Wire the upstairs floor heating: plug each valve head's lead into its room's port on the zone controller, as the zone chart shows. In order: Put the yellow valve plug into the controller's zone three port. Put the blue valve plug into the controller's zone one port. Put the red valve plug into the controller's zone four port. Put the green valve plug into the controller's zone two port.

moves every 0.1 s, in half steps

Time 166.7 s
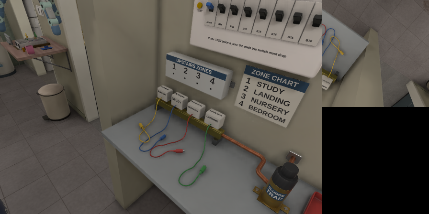C535 R422530382500600500421500562142t500418647i571541647m429541647e374475311

Rt500501500i499500500m501500500
R506508502499498498500t500512500i490494500m510494500
R515518507499494491500
R528532511498488485500t500511499i491495499m509495499
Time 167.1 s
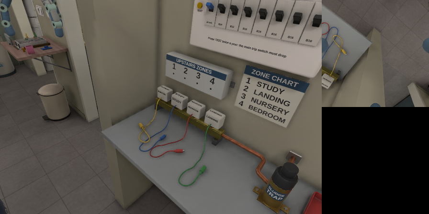C535 R424531383503600499420503560128t500428647i563536647m437536647e374475311

R538546514498482479500t500507499i491495499m509495499
R542550515498478472500t500506500i490495500m510495500
R538548514498474472500t500505500i490494500m510494500
R534546512497472474500t500506500i489494500m511494500
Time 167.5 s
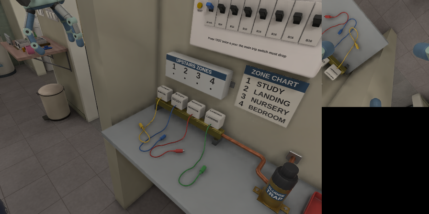C535 R434543386523597499412521543104t500437647i551529647m449529647e375475312

R534542512497472474500t500507500i490494500m510494500
R532540512497472474500t500508500i490494500m510494500
R528540511497472476500t500508500i490494500m510494500
R529540509497470476500t500508500i490494500m510494500
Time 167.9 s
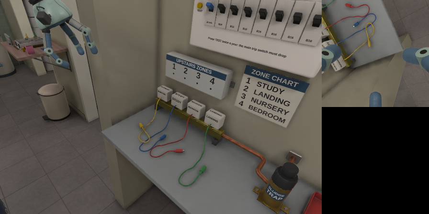C535 R441552389540591504411538523079t500446646i539522647m461522647e375475312

R529538509496468478500t500509500i490494500m510494500
R528536511496468480500t500510500i490494500m510494500
R528536511496470480500t500512500i490494500m510494500
R529538509495468482500t500512500i490494500m510494500
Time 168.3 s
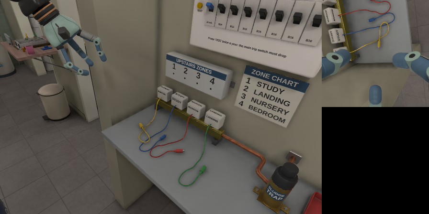C535 R448560392552585512415552500053t500459647i527516647m473516647e375475313

R527538508495468484500t500512500i496497500m505497500
R527538508495466484500t500512500i496497500m504497500
R529538509495466484500t500506500i499499500m501499500
R531540507494466486500t500508497i486492495m514492495
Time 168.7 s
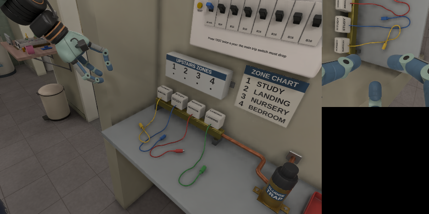C535 R454569394557579523425561476037t500471647i523513647m478512647e377475316

R529538509495466488500t500505500i498500500m501500500
R529540509495464488500t500510497i488494495m512494495
R531542509495464490500t500519493i480489488m520489488
R533542510496464493500t500499502i505503502m495503502
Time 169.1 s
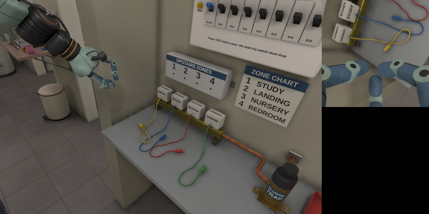C535 R461578396554576535439565454003t500486642i506504640m494504640e381477321

R533542510498462493500t500493504
R531542509497462495500t500489505
R531542509499464498500i507504502
R533542510499464498500
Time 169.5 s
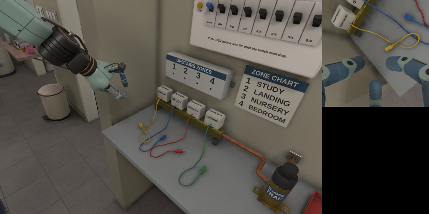C535 R467588399544575548456565438032t500476647i521512647m479512647e390479328

R533544510500462500500
R533544510501462502500
R531544509501464502500
R531546509504464501500
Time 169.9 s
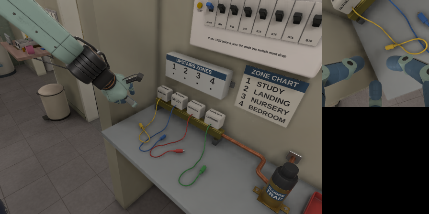C535 R473598402528576559475565429033t500476647i521512646m479512647e404485334

R528546511506462502500
R528546511505464504500
R526546510505464504500
R524548509507464504500
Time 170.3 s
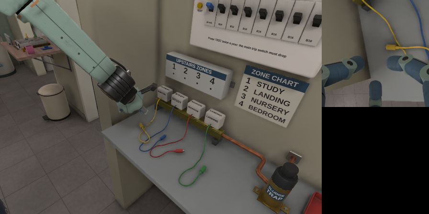C535 R478608404507573568494568427033t500476647i521512646m479512647e420495338

R524548511508464502500
R522550511508464502500
R520550510508464502500
R520554510506464502500
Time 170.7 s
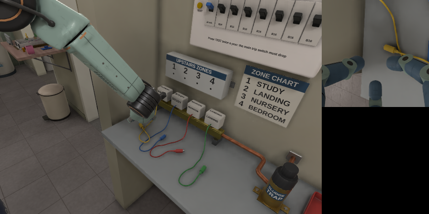C535 R483619407486569571513572432033t500476647i521512646m479512647e435510340

R517556512506464502500
R513552512506466500500
R507548511506470500500
R502540507504478501500
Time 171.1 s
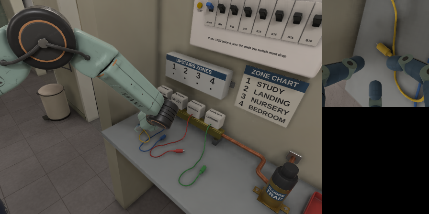C535 R484631409468566568528575440033t500476647i521512646m479512647e446526343

R501528504502486501500
R499512502502492499500
R500504500
hold
hold
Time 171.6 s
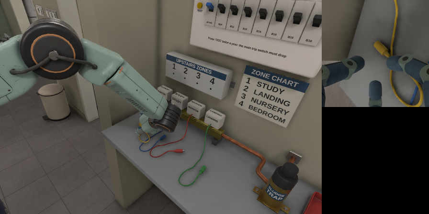C535 R484633409464566567531576442033t500476647i521512646m479512647e448532344

R499502502
R497506510
R493510517500498500500
R490518526500494500500
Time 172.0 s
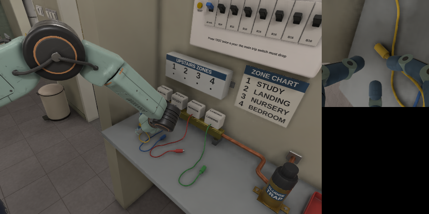C535 R483635412464566566532576443033t500476647i521512646m479512647e448533345

R488524534500494500500
R488526534500494500500
R488530532500494500500
R490530526500496500500
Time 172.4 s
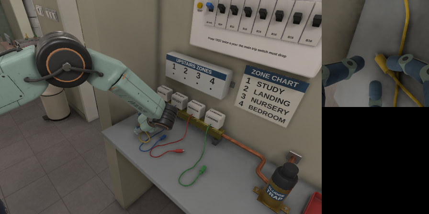C535 R481640418460566564534575444033t500476647i521512646m479512647e448540350

R492528520500496500500
R494524513
R498516506
R497514503
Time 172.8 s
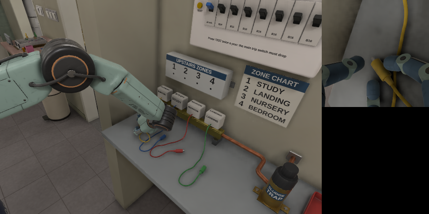C535 R480644421460566564536575445030t500476647i520509645m479508646e449544352

R497512503499500502500i502504502m500505501
Ri502506502
Ri502507503m499507502
Rt500507500i497503503m505503502
R499508502t500503499i500504501m502504500
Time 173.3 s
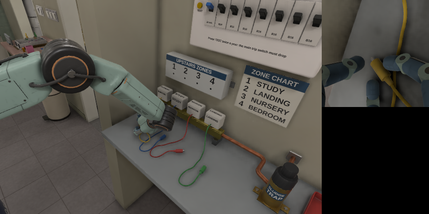C535 R480644421459566564535575445029t500477647i520508646m479508646e449544352

R502508501t500507497i494500498m508500497
Rt500511495i486496494m515495493
R500508500t500514494i482494492m518493492
Ri485495494
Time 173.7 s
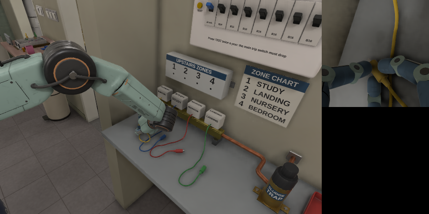C535 R480645421459566563535576445010t500488643i514503643m488504643e449545352

Rt500506498
hold
Rm512496494
R498498499t500506498i486497494m513496494
R498492499
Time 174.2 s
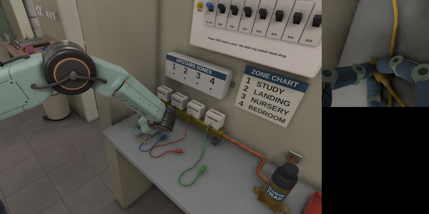C535 R480645421459565564535576445008t500490643i514503644m488504643e449545352

R500482500t500506497
R500476500t500506497i485496492m514495493
R500484500
hold
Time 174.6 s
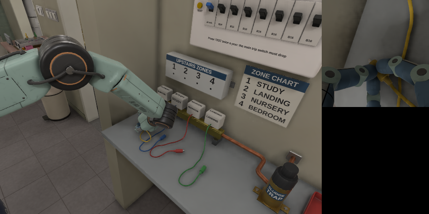C535 R480641421459565563535576445004t500495641i513503644m489503643e448542352

R500500500t500502499i486496493
hold
R499500502
R497500511500508500500i486497493
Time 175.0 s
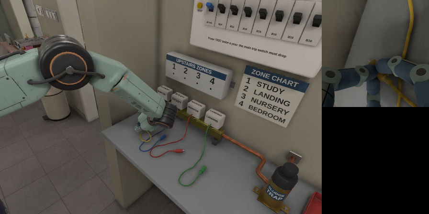C535 R480641421459565563535576445003t500494641i512502644m489503643e448542352

R492500520500518500500
R489506530500526500500
R489514530500528500500
R494516521500522500500
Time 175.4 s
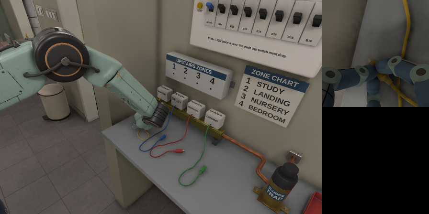C535 R479642426469565569526576440003t500494641i512502644m489503643e445538354

R498514508500514500500
R499510502500508500500
hold
hold
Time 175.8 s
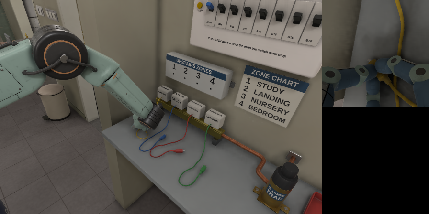C535 R478645428475565571520576438003t500494641i512501644m489502643e445537355

R500500500t500502499i490498495m510497495
Rt500501500i496500499m503499499
Rt500499500i501501500m499500500
R500498500t500497500i503502500m497502500
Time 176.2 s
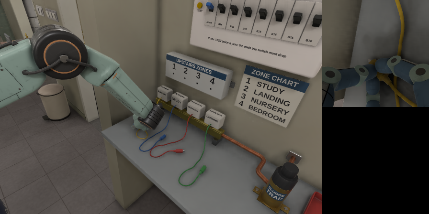C535 R478644428475566571521576438004t500494642i513501644m489502644e444537355

R501500498502500499500t500495500i505503500m496503500
R501500498506502500500t500487503i508508502m491507502
R501502496508502502500t500487504i506508503m493507503
R502504494506500502500t500489503i504507502m494506502
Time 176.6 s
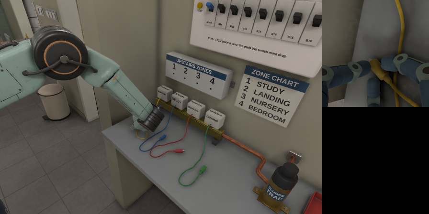C535 R478644428476563574520578440022t500483644i519507645m482508645e445538354

R503502497504500501500t500494502i502505501m497504501
Rt500496501i502506501m497505501
Rt500498501i503506502m497506502
Ri503507502m497506502
Rt500505501i497502502m503502502
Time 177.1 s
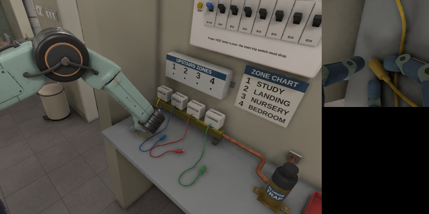C535 R479644428475561575520579442029t500476646i520509645m480509645e446538354

R501508498t500503500i500502501m500502501
R501510498t500505498i494498498m506499498
R500510500t500509496i487495495m513496495
R500510500t500510496i484495494m515495494
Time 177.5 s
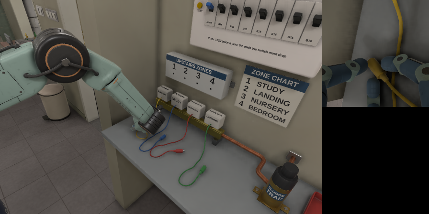C535 R479645427475561575519579442018t500482645i516505644m485506644e446539354

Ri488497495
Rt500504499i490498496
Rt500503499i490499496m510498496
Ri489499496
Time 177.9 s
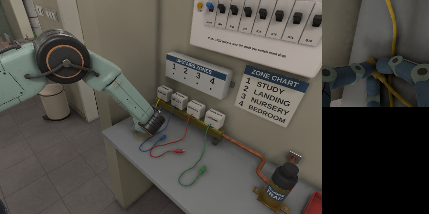C535 R479645427476561575519579442009t500489643i513503644m487504644e446539354

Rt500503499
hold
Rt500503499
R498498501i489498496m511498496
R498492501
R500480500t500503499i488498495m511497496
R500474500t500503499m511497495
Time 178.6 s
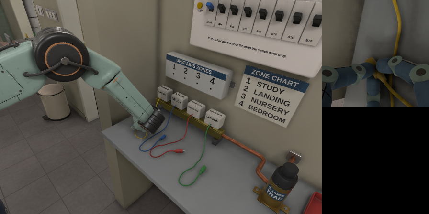C535 R479643427475561575519579442008t500490643i513503645m487504644e445537354

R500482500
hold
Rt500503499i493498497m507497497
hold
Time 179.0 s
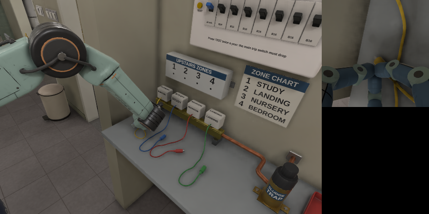C535 R479641427475562575519579442000t500492643i507503643m494503643e445536354

Rt500494503i504504503m495504503
Rt500498501i499500500m501500500
Rt500494503i504503503m496503503
R499500502498496499500t500497502i502502502m498501502
R498496508492486498500t500495502i506504502m495503502
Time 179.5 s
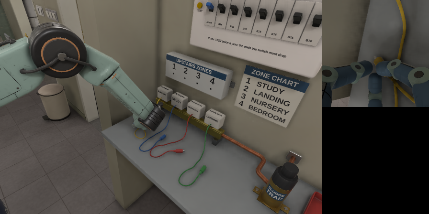C535 R479641427475562574520579441007t500486645i509505645m491505645e445536354

R494496513487476494500t500492501i509506501m491506501
R494498513485474493500t500490501i511506501m489507501
R497504511487476494500
R498514508492486498500
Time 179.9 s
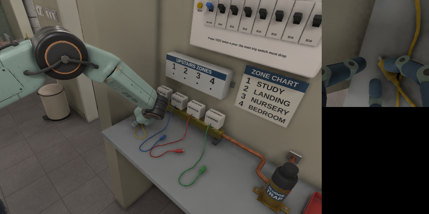C535 R477641430465570562535571439029t500477647i519511646m481511646e444539357

R499520502
R500516500
R500510500
R500508500
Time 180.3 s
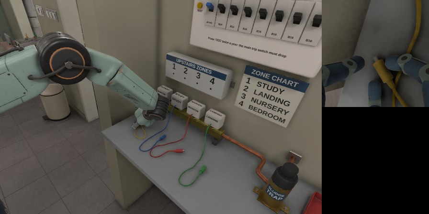C535 R477644430464571561536571439031t500476647i521511646m479511646e445542357

Ri500502501
Rm499503501
Ri501504501m499504502
Rt500506500i493499501m506499501
R500506500i496500501m509498501
R502506501t500506499i495500500m505500500
